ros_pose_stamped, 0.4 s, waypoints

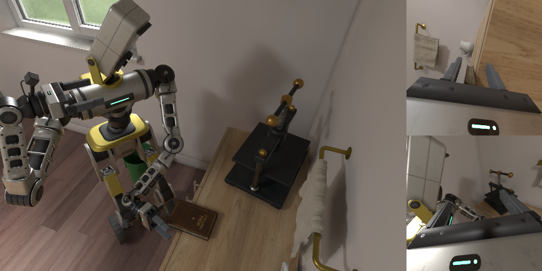R 279 -113 1314, 1 100 -7, 100 -1 1, 110. L 526 -57 812, 97 25 1, 1 0 -100, 55. Camera 977 -226 1731, -59 43 -68, 58 81 1
right_pose: {position: {x: 0.2786, y: -0.1130, z: 1.3144}, orientation: {x: -0.519, y: -0.517, z: -0.485, w: 0.478}}
right_gripper: {position: 0.1100}
left_pose: {position: {x: 0.5256, y: -0.0571, z: 0.8124}, orientation: {x: -0.559, y: 0.430, z: -0.435, w: 0.560}}
left_gripper: {position: 0.0551}

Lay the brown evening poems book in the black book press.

right_pose: {position: {x: 0.2785, y: -0.1131, z: 1.3144}, orientation: {x: -0.519, y: -0.517, z: -0.485, w: 0.478}}
left_pose: {position: {x: 0.4876, y: 0.0021, z: 0.8140}, orientation: {x: -0.559, y: 0.429, z: -0.434, w: 0.561}}
